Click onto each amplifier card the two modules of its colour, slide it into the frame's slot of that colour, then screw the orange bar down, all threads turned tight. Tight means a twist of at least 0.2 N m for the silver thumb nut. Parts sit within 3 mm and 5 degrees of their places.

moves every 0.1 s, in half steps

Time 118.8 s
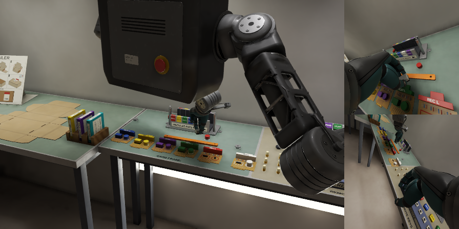C522 R618619456499600500462500593036t515521625i524573625m506572625r490540566e564569377 L529636554497599510524510403014t515467624i524439625m507438625r490457556e474565584

L574504429503534501500e579504464
L582514419503538501500e583508452
L581518418500540500500e578506448
L579522419500540500500e572504445
L579526422502540499500
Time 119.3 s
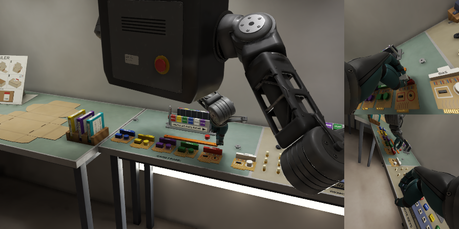C522 R618619456499600500462500593036t515521625i524573625m506572625r490540566e565569377 L549641535500599512490512401014t515467624i524439625m507438625r490457556e493567573

L579530422502538499500e545528435
L575534426502538499500e521546435
L560536440500534500500e504546446
L542536461500530500500e499534463
L522522482501518497500e495518484
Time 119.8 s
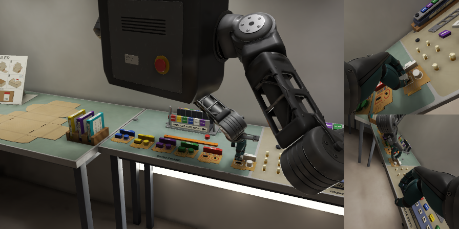C522 R618619456499600500462500593036t515521625i524573625m506572625r490540566e564569377 L564649520503599512462513408014t515467624i524439625m507438625r490457556e500575558

L507510496501508497500
hold
hold
L500500500
L500502500498496501500
L499504503497490499500e492514491
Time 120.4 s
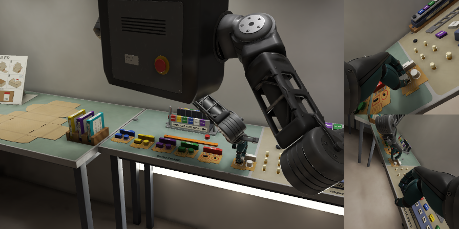C522 R618619456499600500462500593036t515521625i524573625m506572625r490540566e564569377 L565650520505599512461513409014t515467624i524439625m507438625r490457556e499576557

L499508505497490499500e487520489
L497512511500494500500e482520494
L498514513e484518496
L499510510e485516498
L499508505e486514497
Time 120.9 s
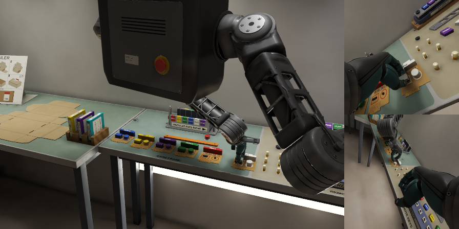C522 R618619456499600500462500593036t515521625i524573625m506572625r490540566e564569377 L564652522504599512465513407014t515467624i524439625m507438625r490457556e495581556

Le488514496
L499506503
L499506503
hold
hold
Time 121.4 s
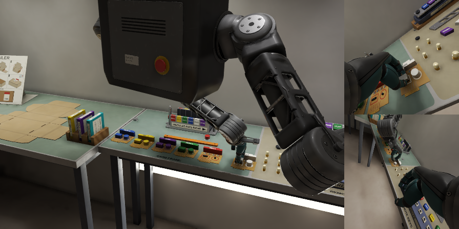C522 R618619456499600500462500593036t515521625i524573625m506572625r490540566e564569377 L565653522504599512465513407014t515467624i524439625m507438624r490457556e494582555

Lt503472489i498514495m499513494e492508495
L498508501t503469486i497516494m499514493
L497510502t503468486i497517494m499515493e485516491
L497514502e485518491
L492520502498498501500t504468486e480518491
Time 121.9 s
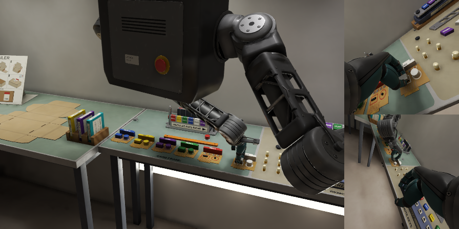C522 R618619456499600500462500593036t515521625i524573625m506572625r490540566e564569377 L565653522504599512465513407013t515467624i524439625m507438624r490457556e491585554

L490526504497500502500e480518494
L487530506495500503500e478518495
L484534505495500503500t504467484m499514494e478518495
L484530505e484512493
hold
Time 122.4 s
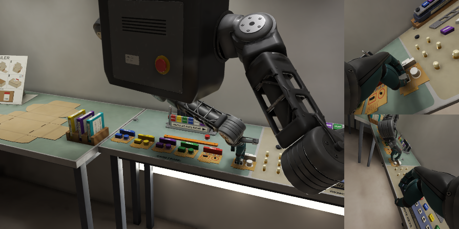C522 R618619456499600500462500593036t515521625i524573625m506572625r490540566e564569377 L564654522505599509466510407012t515466624i524439626m507438624r490457556e488588553

hold
hold
R488496515 L493518504499500505500t502483494i498509497m499507497
R477494528 L499506503t500500501i500501500m500501500
R465496547500496500500 L499502503t500502500i500498500m500498500
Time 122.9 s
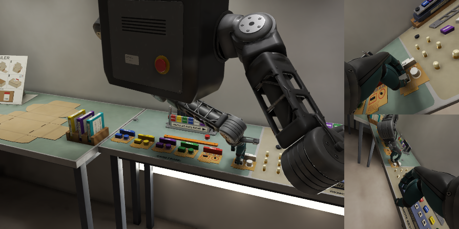C522 R616618460499600499462500593036t515521625i524573625m506572625r490540566e565569377 L564654522503600509465510407015t515468624i524438626m507438624r490457556e488588553

R459502560500490500500 L499498503t500503500i500496500m500496500
R457506568500484500500 L499482503t500509499i500491499m500490500r500501502
R456508567500480500500 L501460502t500509500i499491499m499489500r500502506
R456510567500478500500 L500444504i500495500m499492501r500503507
R456512567502478499500 L500438512i500499501m499500501r500502506e503482528
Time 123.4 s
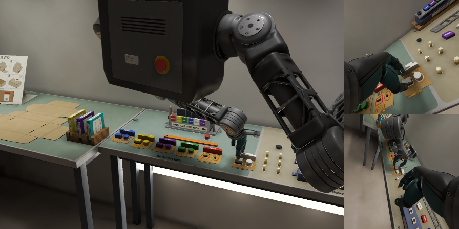C522 R605620476500600499448501585036t515521625i524573625m506572625r490540566e574570381 L564646523503600509465509407035t515477624i524428625m507425625r490460562e488586555

R456512567503478501500 L499426533500508500500i500501500m500503500r500500504e495470550
R456512567501478502500 L498416555500516500500r500500503e484460570
R456512567500478500500 L495416576500524500500i500501500m500502500e467450584
R456514567500478500500 L491426585501528502500r500500501e453446587
R456514567500478500500 L486436593500530500500e440442586
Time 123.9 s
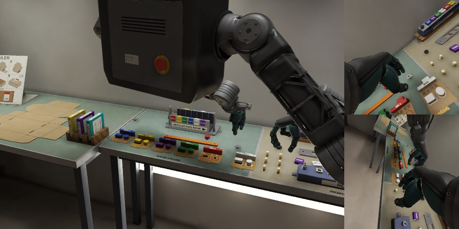C522 R594623493500600499433501574036t515521625i524573625m506572625r490540566e587573391 L563626539504600508450509414033t515477624i524429626m506429625r490460566e483576572

R456516567501476502500 L482446598500530500500e429442583
R456514567501476502500 L476452603500528500500e418440576
R454514566501478502500 L472456604500528500500e410436567
R455514565502478499500 L469462603500530500500
R456516567502478499500 L465468604500530500500
